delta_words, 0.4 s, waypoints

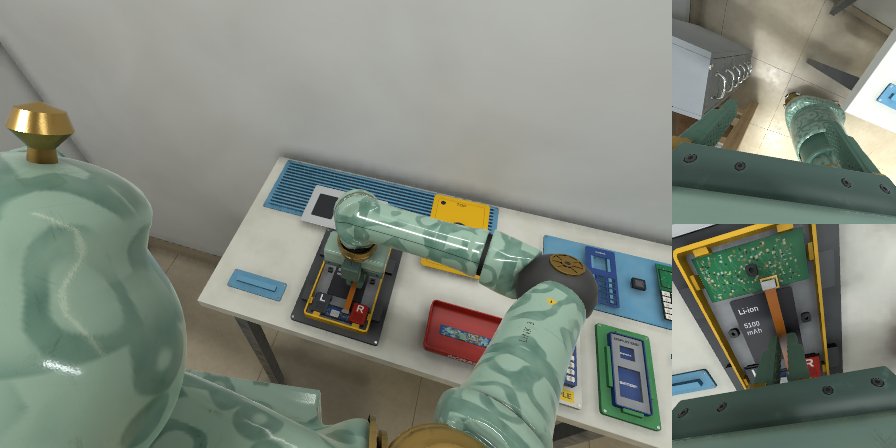R 28 712 374, 0 100 -1, 95 0 -31, 10. L -440 619 390, 0 100 0, 99 0 -14, 110. Base. Camera 751, -1 81 59, 100 1 0

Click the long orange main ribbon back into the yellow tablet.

R down 10 tipaway 0 close 3 L right 0 B500500500
